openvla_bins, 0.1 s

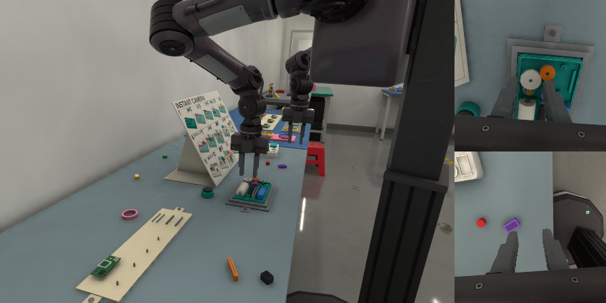R 259 -42 1071, -3 95 31, 96 11 -27, 30. L 66 65 885, -3 95 30, 95 12 -28, 32. Base. Camera 391, 3 -95 -31

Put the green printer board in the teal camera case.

128 128 128 128 128 128 70 122 125 119 128 124 127 73 128 128 128
